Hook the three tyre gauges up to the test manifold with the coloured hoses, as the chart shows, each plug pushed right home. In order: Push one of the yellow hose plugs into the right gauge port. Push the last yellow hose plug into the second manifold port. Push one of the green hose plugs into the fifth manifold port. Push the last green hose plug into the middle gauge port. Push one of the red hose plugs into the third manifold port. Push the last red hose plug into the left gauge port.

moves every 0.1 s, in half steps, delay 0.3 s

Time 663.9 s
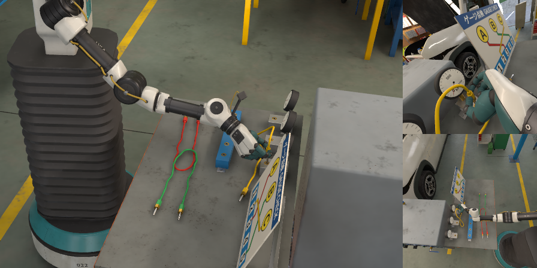C537 R564784605583555505507498400003t517534606i520558607m506545562r490543556l478542551e447755654

R497508503500502506500t502512494i503487493
Rt502514493i503485492
R497506503501500503500t502516491i503484490
Rt501517491i502484490
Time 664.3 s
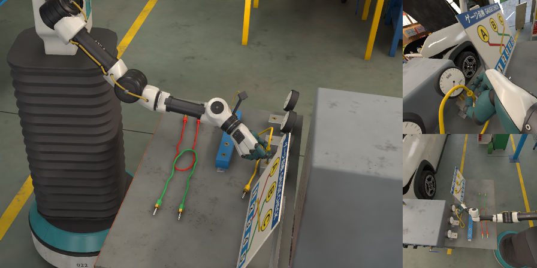C537 R564784605582557505508498400003t517534605i518559607m506545562r490543556l478542551e448754654

Ri504484489
Rt501515492i503485490
Rt501511495i503488493
Rt500506497i501492495m500500499
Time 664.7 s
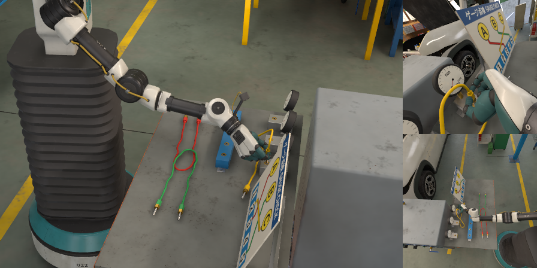C537 R565786605581559505507499400002t518534605i518558608m506545562r490543556l478542551e448754654

Ri499493496
R496494500t500509496i497492495
Rt501506497i501492495m500500501
hold
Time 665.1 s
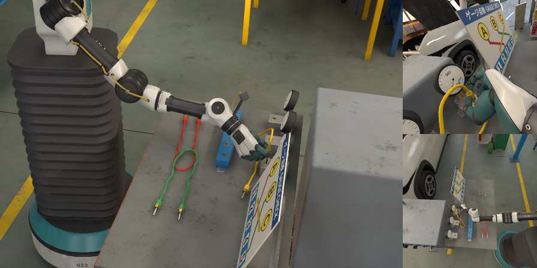C537 R564785605581559505507499400003t518534606i521558607m506545562r490543556l478542551e448754654

hold
R499496502501500503500
R501500503502500505500
R499504502501500509500
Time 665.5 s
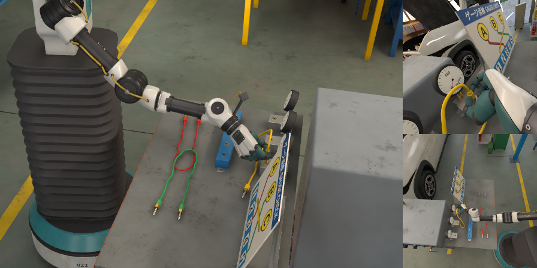C537 R564785605581559505507499400003t517534606i519558607m506545563r490543556l478542551e448754654

R497510501499500513500
R497512501500500517500
R497512503499500519500t500507496
R495516502500500515500t500509495i501490494
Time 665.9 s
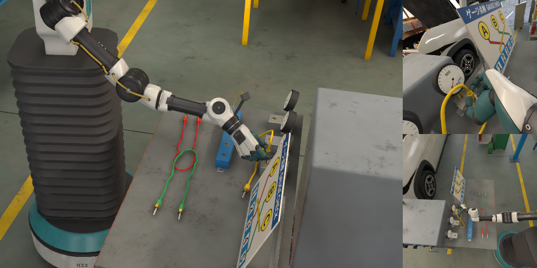C537 R564786605578562506508499400003t518534606i519558607m506545563r490543556l478542551e450753655

R495516502t501511495i502488493
R495518502t501513494i503486492
R492520503t501515493i503485491
R492524503t500516492i502483490
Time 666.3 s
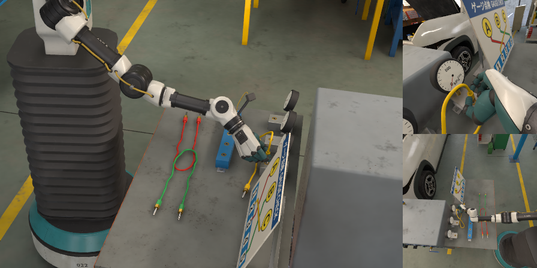C537 R564789605572569506508500400003t518534605i518559607m506545563r490543556l478542551e453749655

R492528503i504483489
R492530503
R491526505
R491520505
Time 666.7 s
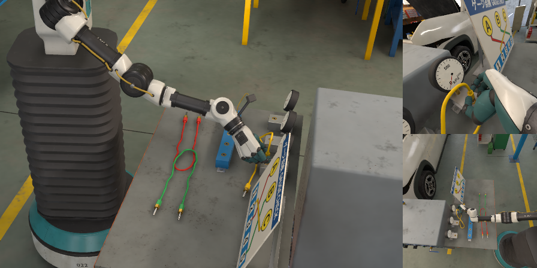C537 R564790605572569505508500400003t520534605i518559607m506545563r490543556l478542551e453749655

R491516505
hold
hold
R494502504
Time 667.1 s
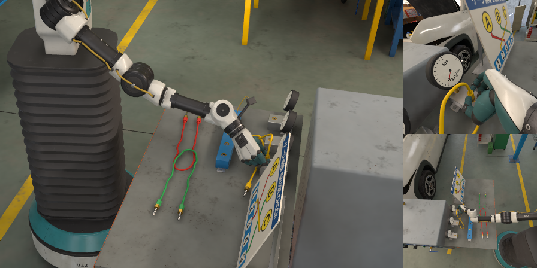C537 R564792605572569505508499400003t520534605i518559607m506545563r490543556l478542551e453748655

R497490503500500500500t499512495i503486492
R497488501t500504498i501495497
Rt500499500i500501500
R497490501t501496501i500503500
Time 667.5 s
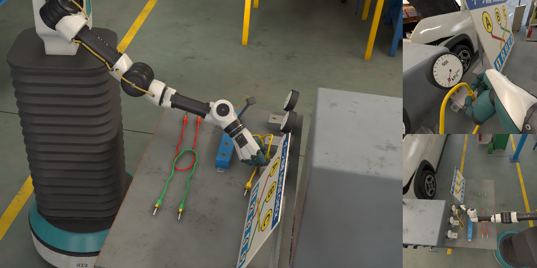C537 R564792605572570505508500400003t519534605i518559608m506545563r490543556l478542551e453749655

Rt501495500i500504499
hold
Rt499499500i499503500m500499503r500499502l500499501
Rm500499506r501496504l501497503
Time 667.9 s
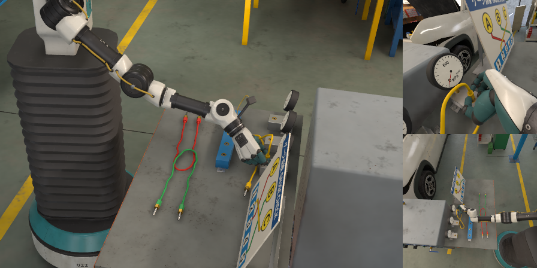C537 R564791605572569505508499400008t520531606i518561607m506545563r490543556l478542551e453749655

R497494503t498496501i499505501r500499505l500499504
R489486500502498505500m500500506r500499503l501499503
R479476498506496513500m500500505r500501505l501499506
R464462494511492522500t499499500m500499505
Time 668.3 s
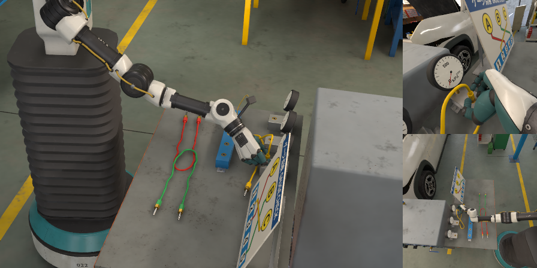C537 R564791605572569505508500400011t519529606i518565607m506544568r490540559l478540553e453749655

R453450494514488529500
R448428485512486535500r500500502
R452408479507484537500
R476390484499488534500r500499501
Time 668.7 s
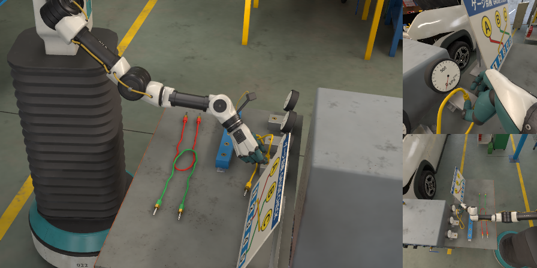C537 R558786604563577513512507401015t517526606i517568608m506543574r490541564l479539559e449752652

R503384497490490530500r500499501
R535394527478496523500
R554414558470498516500
R559440584462500509500
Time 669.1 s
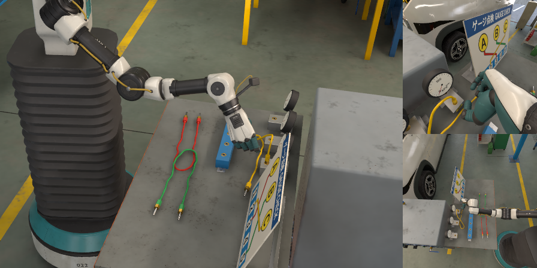C537 R553768601543588517518510402015t517526606i517568608m506543574r490541566l479539559e454743648

R551456587460502503500
R533472569464502498500
R518478542472502495500
R505488519483502495500
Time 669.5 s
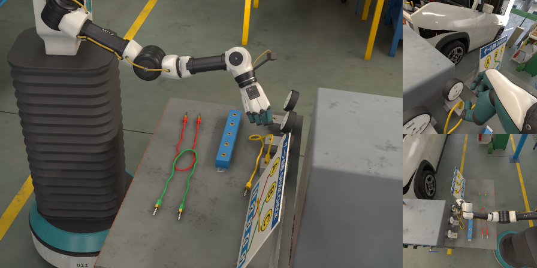C537 R563755613536593497518490402015t517526606i517568608m506543574r490540566l479539559e465732662

hold
hold
hold
hold
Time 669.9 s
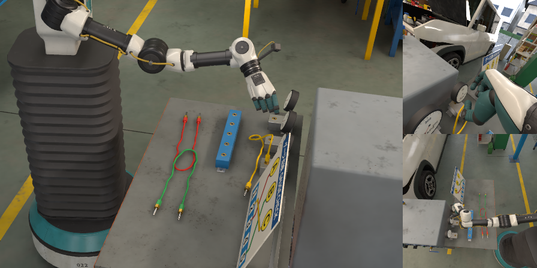C537 R565753618538591484516476404015t517526606i517568608m506543574r490540566l479539559e466732667

hold
hold
R497498501
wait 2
R497496501
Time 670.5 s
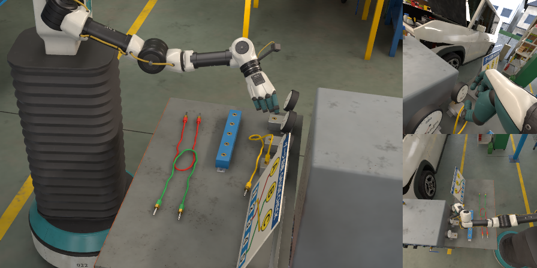C537 R566753618538591484517476404015t517526606i517568608m506543574r490540566l479539559e466732667

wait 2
B503501500
B511503500
B521505500
B529506500
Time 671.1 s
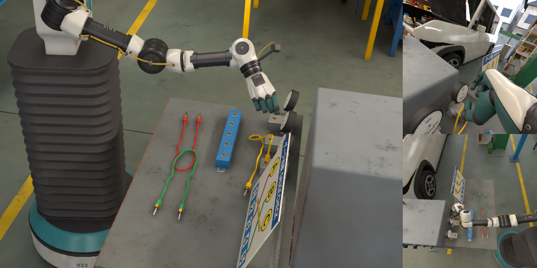C537 R566753618538591484516476404015t517526606i517568608m506543574r490540566l479539559e466732667

B530507499
B525506499
B515504500
hold
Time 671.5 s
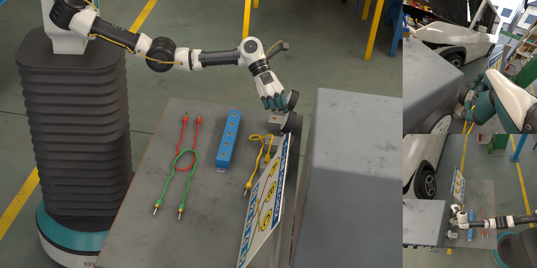C537 R577754620538591484516476404015t517526606i517568608m506543574r490540566l479539559e477731669

hold
hold
hold
hold
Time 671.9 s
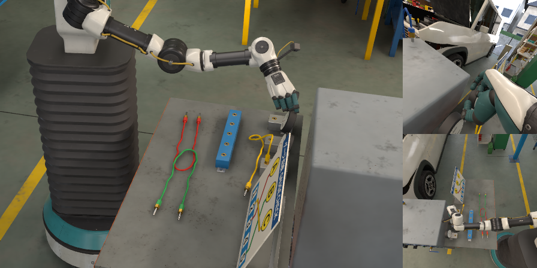C537 R580753621538591484516476404015t517526606i517568608m506543574r490540566l479539559e480733670

hold
hold
hold
hold
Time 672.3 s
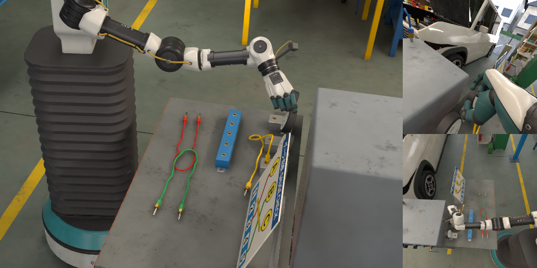C537 R580754621538591484516476404015t517526606i517568608m506543574r490540566l479539559e480732670

hold
hold
R491502496493494501500
R482508491485486505500
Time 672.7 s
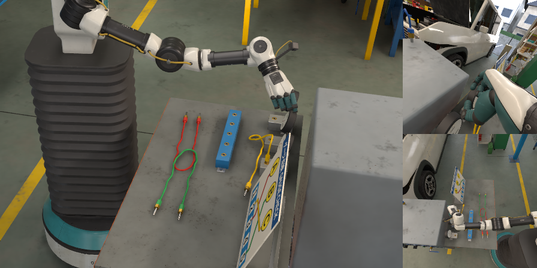C537 R580753621538591484516476404015t517526606i517568608m506543574r490540566l479539559e480732670

R470518484477478510500
R461518480474474511500
R449520477471472512500
R444520478471472514500
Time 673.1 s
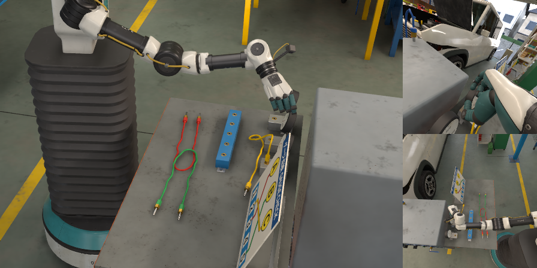C537 R578755619537591480525469408015t517526606i517568608m506543574r490540566l479539559e477738669

R439520480471472514500
R437520481471472514500
R434522482472472517500
R434526482471472519500
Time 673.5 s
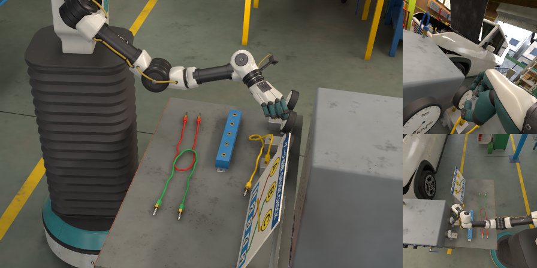C537 R567760614533589469544456422015t517526606i517568608m506543574r490540566l479539559e466753665

R437528481473472519500
R439532480475472520500
R445534476476474523500
R450540474475474524500
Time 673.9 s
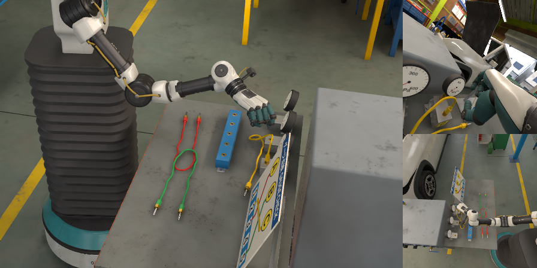C537 R555765610530586458563449441015t517526606i517568608m506543574r490540566l479539559e451764659

R463544470477476525500
R469548464478478528500
R483550457481480531500
R493554452482482534500
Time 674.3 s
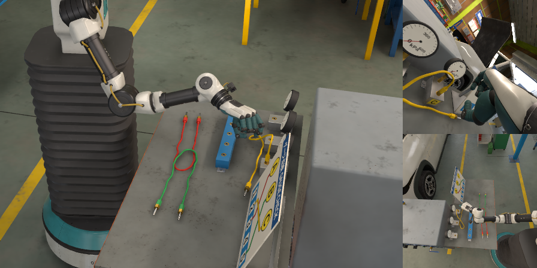C537 R545773604525582449580453462015t517526606i517568608m506543574r490540566l479539559e439769651

R505554446485486537500
R512552442486490540500
R516548444490494541500
R516546450493500540500
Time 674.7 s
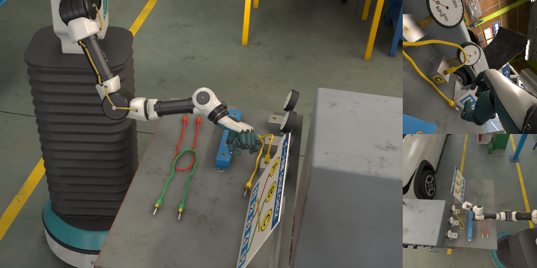C537 R543784594513580441592468478015t517526606i517568608m506543574r490540566l479539559e439767646

R511538468497504535500
R507530483498504527500
R501514496500502515500
R497504501500502506500
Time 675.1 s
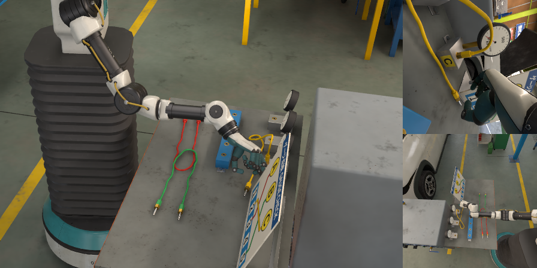C537 R546794584493578437598493480015t517526606i517568608m506543574r490540566l479539559e452759647

R497496503
hold
hold
hold
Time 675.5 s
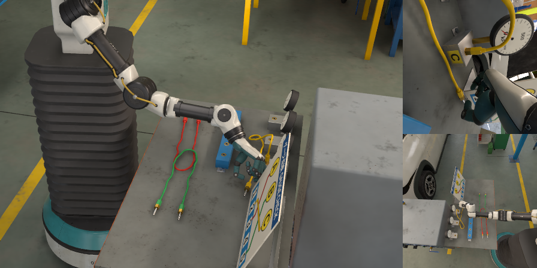C537 R546797583486577437598500479015t517526606i517568608m506543574r490540566l479539559e456756648

hold
R499494502
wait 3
R497512503
R494526504
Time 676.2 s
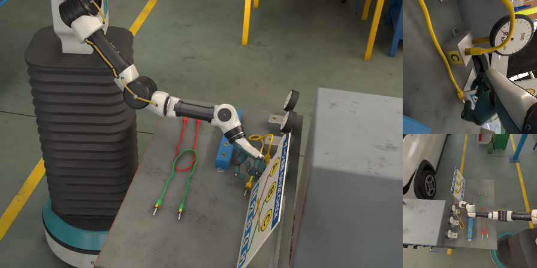C537 R546796583486577437598500479015t517526606i517568608m506543574r490540566l479539559e456756648

R492532503
R495526502
R497520503
R499512504
R497504501
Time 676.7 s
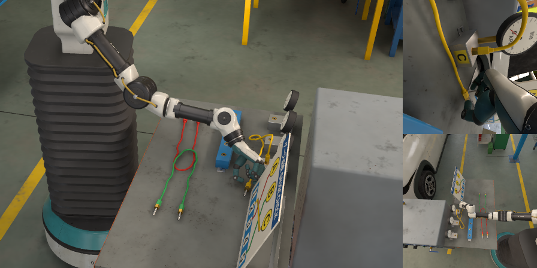C537 R546801583486577437598500479015t517526606i517568608m506543574r490540566l479539559e456757649

Ri500501500
hold
Rt501505500i501495500
hold
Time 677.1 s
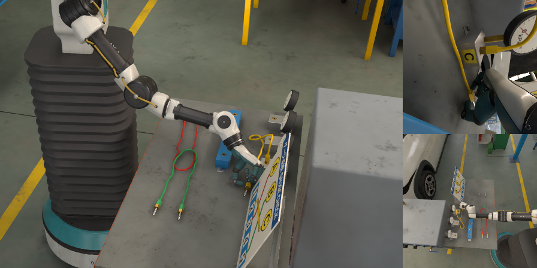C537 R546804583486577437598500479015t517526606i517568608m506543574r490540566l479539559e456757649

hold
Ri500495500
hold
Rt500501501i500496501
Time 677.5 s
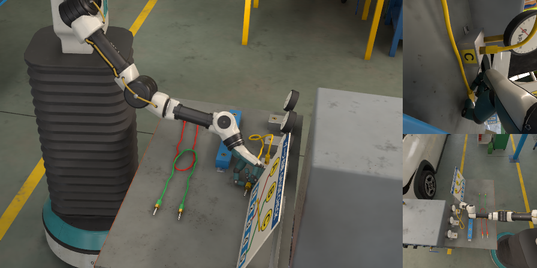C537 R546804583487577437598500479009t517530606i518564607m506543574r490540566l479539559e456756649

Rt500503501i500496501
Rt500503500i500495500
R495502502t501500500i500499500
Rt501506496i501493496m500500499r500500499l500501499
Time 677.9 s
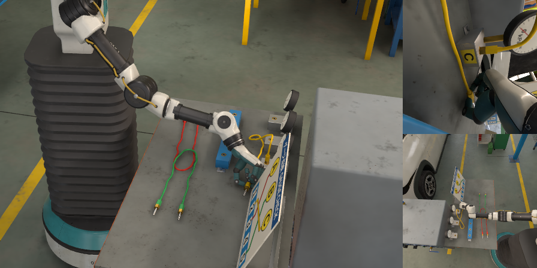C537 R546804583487577437598500479005t517532607i518561608m506543574r490540566l479539559e456756649

Rt502513493i503487492m500500497r500500497l500500498
Rt503518490i504483489l501500497
R497500503i503485491m500500497r500500497l501500497
R497494503t502518490i502484491m500500497r500500497
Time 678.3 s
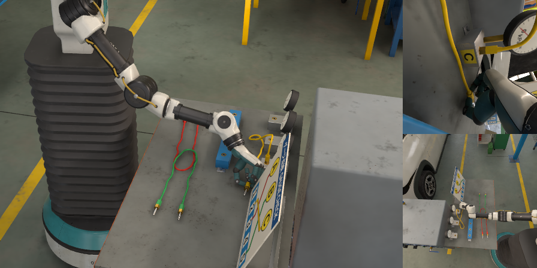C537 R546804583486577437598500479003t517533606i519558606m506543573r490540565l479539558e456756649

R497482503m500500497r500500497l500500498
R497466503t502516491i503485492m500500497r500500497l500500498
R497450501t500512494i502489495m500500497r500500497l500500498
R497442501t500507496i501493497m500500497l500501498
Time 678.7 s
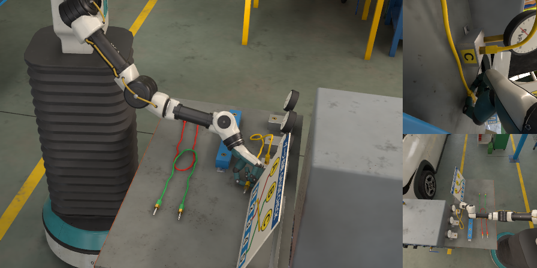C537 R546803583486577438598500479002t518534606i519558607m506543569r490540561l479539555e456757649

R497442501m500500497r500501497l500501498
R497460501m500500497
Rm500501498l500501499
Rr499501499l500501499
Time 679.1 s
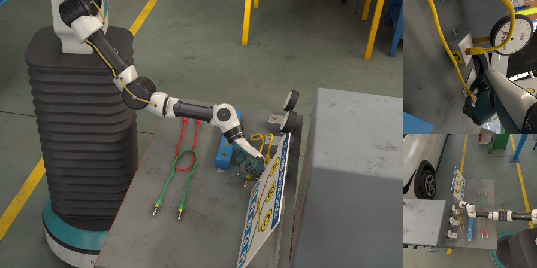C537 R546794583486577437598500479002t518534606i518558607m507543565r491540558l479540552e455757648

hold
R499496504
R498492506501498496500m500501500r500502499l500501500
R497488507508496490500
R493482512516494483500
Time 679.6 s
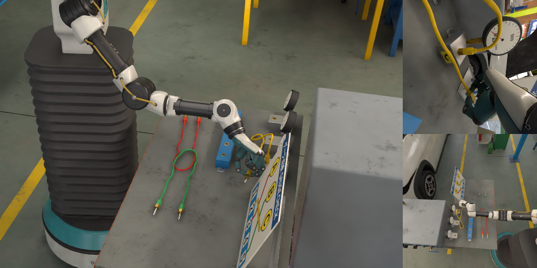C537 R546792583486577437598500479002t518534606i518558607m506544563r490542556l478541551e455757647

R486478524524494477500
R482474540529492475500
R476472555531492476500t500509496i502492496
R474472565533492477500t500510495i502490495
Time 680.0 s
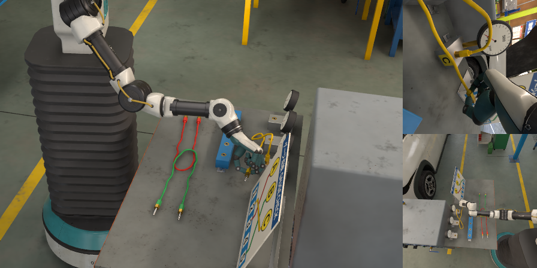C537 R545790586496583444598492481003t518534606i518558607m506545563r490543556l478542551e449760644

R469474572533492477500t500512493i502488493
R467474577534494479500t501514492i502487492
R463474582537494483500t501516491i503485491
R463474582538494485500t501518490i503484490
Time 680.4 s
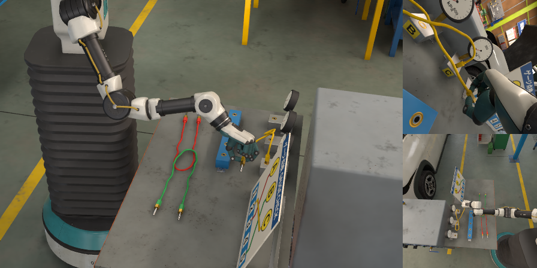C537 R541786598513592463597480484003t518534606i518558607m506545563r490543556l478542551e436764638

R465474583538492485500
R468476580540494486500t502519489i503482489
R471478579539494488500
R474480576540494490500
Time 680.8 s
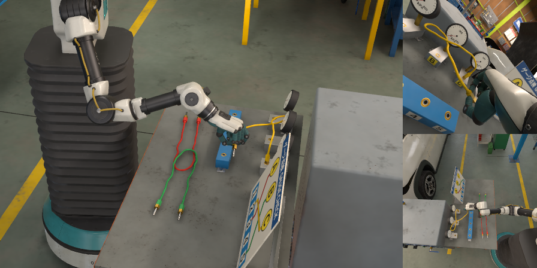C537 R535781614524596487595473482002t518534606i520558607m506545563r490543556l478542551e424765633

R479480574540494492500
R487482570542494493500
R493486566541492495500
R499490562540492497500
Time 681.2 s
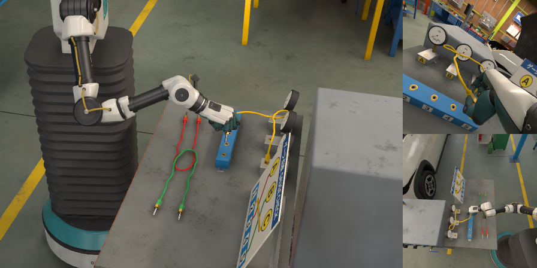C537 R530778630531594513594472479002t518534606i518557607m506545563r490543556l478542551e415764628

R504490560539492499500
R509494558541494499500
R515496553541494499500
R517502548540492501500
